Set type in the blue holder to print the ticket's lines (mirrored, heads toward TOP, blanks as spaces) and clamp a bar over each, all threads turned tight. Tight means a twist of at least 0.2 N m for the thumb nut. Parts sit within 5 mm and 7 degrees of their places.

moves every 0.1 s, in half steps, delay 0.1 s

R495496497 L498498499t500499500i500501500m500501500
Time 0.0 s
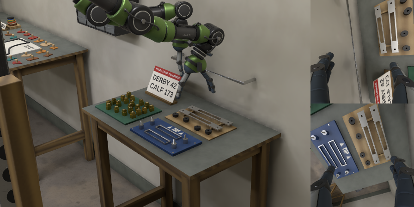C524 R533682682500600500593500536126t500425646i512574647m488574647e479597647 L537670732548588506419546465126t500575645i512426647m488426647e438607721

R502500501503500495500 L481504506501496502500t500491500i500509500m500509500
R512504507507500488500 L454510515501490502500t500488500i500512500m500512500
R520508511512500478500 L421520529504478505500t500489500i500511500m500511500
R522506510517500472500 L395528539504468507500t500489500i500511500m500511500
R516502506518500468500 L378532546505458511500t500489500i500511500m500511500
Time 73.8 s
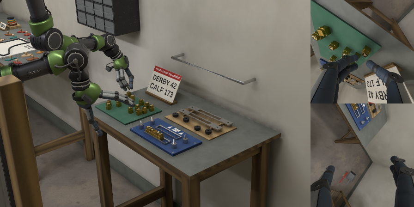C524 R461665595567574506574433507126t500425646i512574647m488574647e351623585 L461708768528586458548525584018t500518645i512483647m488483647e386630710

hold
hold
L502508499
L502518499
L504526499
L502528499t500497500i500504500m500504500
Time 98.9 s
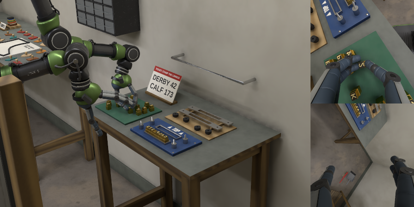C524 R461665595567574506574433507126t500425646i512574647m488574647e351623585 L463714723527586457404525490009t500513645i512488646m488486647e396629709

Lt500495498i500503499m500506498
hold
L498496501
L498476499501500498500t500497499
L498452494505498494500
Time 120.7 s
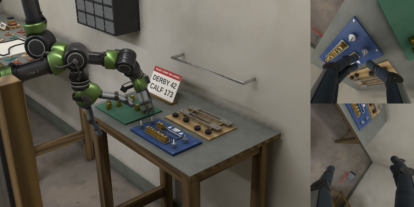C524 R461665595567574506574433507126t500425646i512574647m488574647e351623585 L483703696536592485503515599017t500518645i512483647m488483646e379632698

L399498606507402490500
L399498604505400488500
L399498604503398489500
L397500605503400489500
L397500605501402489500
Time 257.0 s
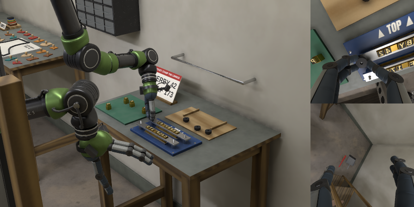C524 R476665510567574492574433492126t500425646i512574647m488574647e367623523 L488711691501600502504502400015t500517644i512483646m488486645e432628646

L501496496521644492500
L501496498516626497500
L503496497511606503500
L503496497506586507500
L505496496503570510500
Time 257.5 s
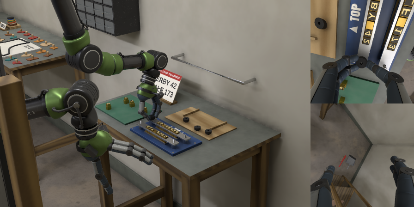C524 R476665510567574492574433492126t500425646i512574647m488574647e367623523 L488711691510599508420513441014t500516644i512483646m488486646e434629643

L505496496499560511500
L505496496497556511500
L505496496496552514500
L507496496494552514500
L505496496495552512500
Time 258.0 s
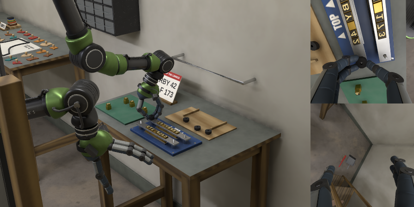C524 R476665510567574492574433492126t500425646i512574647m488574647e367623523 L488711692505600503404506474014t500516644i512484646m488486646e437628644

L505496494496552509500
L505496494499552504500
L503498495501554502500
L502498493500554500500
L502496493502554499500
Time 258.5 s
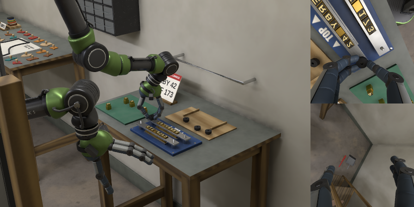C524 R476665510567574492574433492126t500425646i512574647m488574647e367623523 L488711692500600500400500507014t500517645i512484646m488487645e439628644

L502496493502546499500
L502496493502536499500
L502496493502528499500
L500498494500522500500
L500498494500520500500
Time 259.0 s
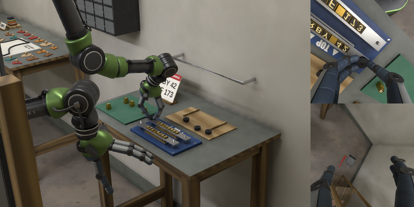C524 R476665510567574492574433492126t500425646i512574647m488574647e367623523 L488711692500600500406500534015t500518645i512485646m488488645e436629641

L500498494500520500500
L500496494502520499500
L499498496500496500500
hold
hold
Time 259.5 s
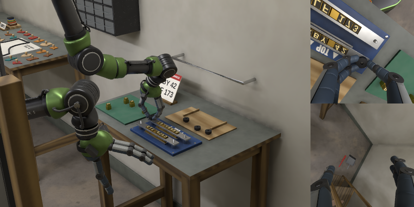C524 R477665510567574492574433492126t500425646i512574647m488574647e367623523 L488711692499600500410500544015t500518645i512485646m488488645e435629640

hold
hold
L499496498502514499500
L501496498504528499500
L501496498504540499500
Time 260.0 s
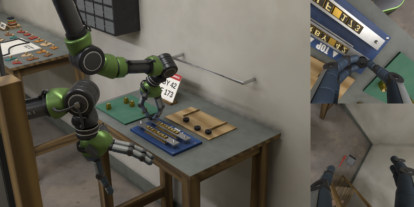C524 R477665510567574492574433492126t500425646i512574647m488574647e367623523 L488711692499600499409500542014t500518645i512485646m488487645e435629640

L501496498501546498500
L501496498501550498500
L501496498502552499500
L501496498502554499500
L501496498502550499500
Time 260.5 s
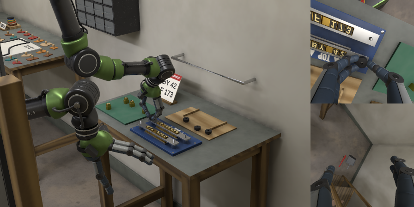C524 R477665510567574492574433492126t500425646i512574647m488574647e367623523 L488711692500600500423500564015t500518645i512484646m488488645e432630638

L501496496502538499500
hold
Lt500478490m500510495
hold
hold
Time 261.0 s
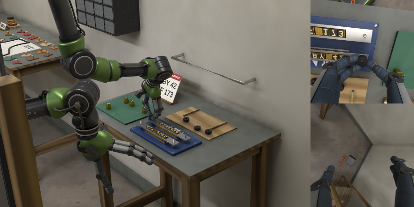C524 R477665510567574492574433492126t500425646i512574647m488574647e367623523 L489711692500600500439500579013t500517645i512483646m488491644e429630636

L494496495501512498500
L494496495499524498500
L494496495500534500500
L496496495502542499500i500520491
L494496495502544499500
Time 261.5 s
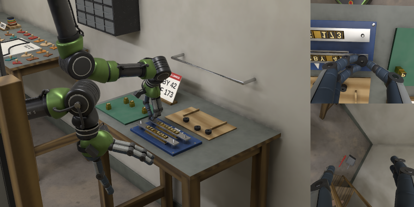C524 R477665510567574492574433492126t500425646i512574647m488574647e367623523 L489711693500600500447500585012t500517644i512483646m488492644e427631635

L494496493502546499500i500522490m500507496
L494496495502546499500
L492496494502546499500
L492496494502534499500m500504498
hold
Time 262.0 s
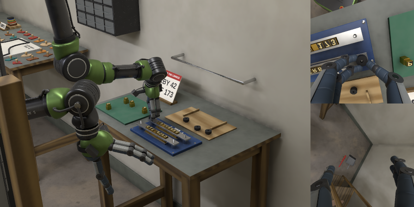C524 R477665510567574492574433492126t500425646i512574647m488574647e367623523 L490711692500600500473500596012t500517644i512481646m488494643e423631632

Lt500478490i500526489
L490498495500506500500m500500501
hold
hold
Li500527488m500498501
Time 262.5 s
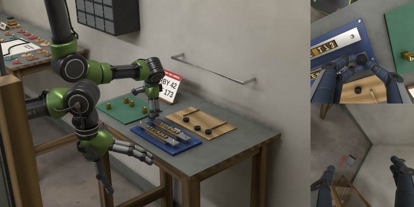C524 R477665510567574492574433491126t500425646i512574647m488574647e367623523 L490710692501600500482500598010t500516644i512480646m488497642e421631631

L498498499500500500500
hold
hold
Lt500480491i500526488m500506497
hold
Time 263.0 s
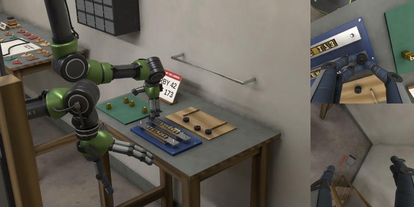C524 R477665510567574492574433491126t500425646i512574647m488574647e367623523 L490710693501600500481501598009t500515644i512480646m488496642e422631632

L498498499500500500500
hold
Lt500481492i500528488
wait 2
L498498499
hold
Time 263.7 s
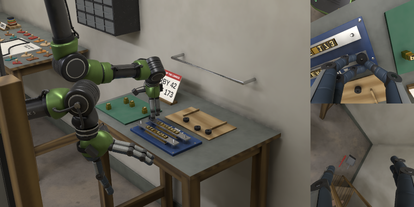C524 R477665510567574492574433491126t500425646i512574647m488574647e367623523 L491710693501600499481501598005t500514644i512480647m488502639e422631632

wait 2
Lt500488495i500519493
Lt500497499i500505499
Lt500501500i500499500m500499500
Lt500502500i500498500m500497500
Lt500503500i500497500m500496501
Lt500505500i500495500m500491502
Lt500509501i500494500m500482505
Lt500509501i500497500m500481506
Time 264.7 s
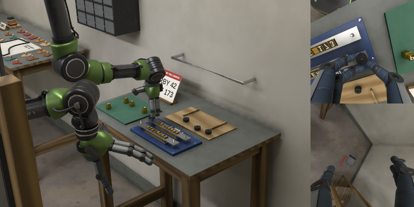C524 R477665510567574492574433491126t500425646i512574647m488574647e367623523 L490710693501600499481501598016t500519645i512475647m488496641e422631632

Lt500505501i500501500m500484505
Lm500490502
Lm500494501
hold
hold
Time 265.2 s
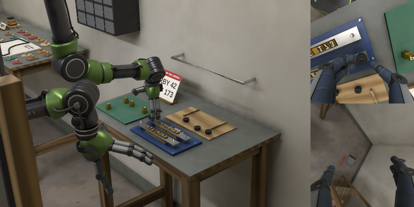C524 R476665510567574492574433491126t500425646i512574647m488574647e367623523 L490710693501600499481501598032t500526646i512475647m488478646e422631632

L495478497500498500500
L493460496500490500500
L505452490500466500500
L524460483500440500500
L547470476500410500500
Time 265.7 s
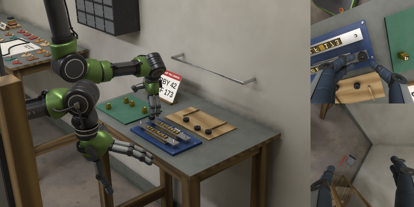C524 R476665510567574492574433491126t500425646i512574647m488574647e367623523 L490705692501600500472501596033t500526646i512475647m488476646e422631631

L561482472500390500500
L567488472501376502500
L565492473500372500500
L557494473499372490500
L550494471502374477500
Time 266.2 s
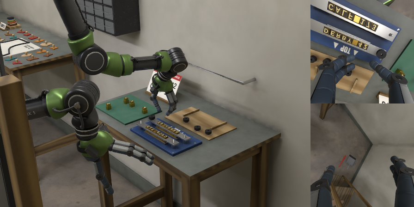C524 R477665510567574492574433491126t500425646i512574647m488574647e367623523 L503703687502600501414502551033t500526646i512475647m488476646e439628639

L544496471501376468500
L540496474499374467500
L541496476495374474500
L544498479488372487500
L549498482479374508500
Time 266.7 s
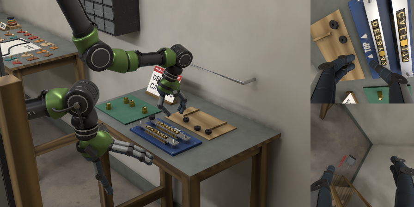C524 R476665510567574492574433491126t500425646i512574647m488574647e367623523 L512702681517598509407520469033t500526646i512475647m488476646e444626642

L553498483472378525500
L553496483470380527500
L551496481476376519500
L548496478486372510500
L549494474493370504500
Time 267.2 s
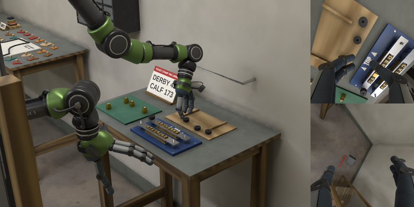C524 R477665510567574492574433491126t500425646i512574647m488574647e367623523 L523703678500600502461502408033t500526646i512475647m488476646e458618652

L548496472496368501500
L550496471499368498500
L554500472499368498500
L556502471499368498500
L560506470501366498500
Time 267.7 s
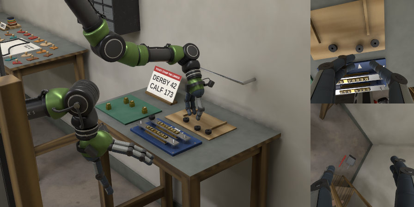C524 R476665510567574492574433491126t500425646i512574647m488574647e367623523 L533702673498600500546501411033t500526646i512475647m488476646e454621649

L558512471501368498500
L549528474503374495500
L534542482503384495500
L519546488503410495500
L509542495503436495500
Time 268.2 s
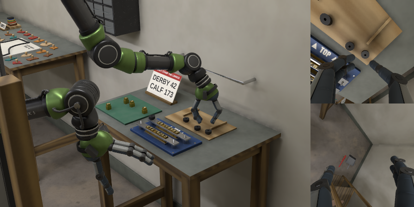C524 R477665510567574492574433491126t500425646i512574647m488574647e367623523 L543708668498600499598501483033t500526646i512475647m488476646e451624642

L503526497
L500514500501482498500
hold
hold
hold
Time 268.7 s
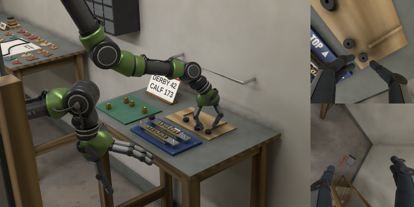C524 R477665510567574492574433491126t500425646i512574647m488574647e367623523 L544712668500600499600500499033t500526646i512475647m488476646e451624641

L498498499
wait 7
L498498499
hold
hold
L498504501
L500510500502500499500
L502518499
L504524499
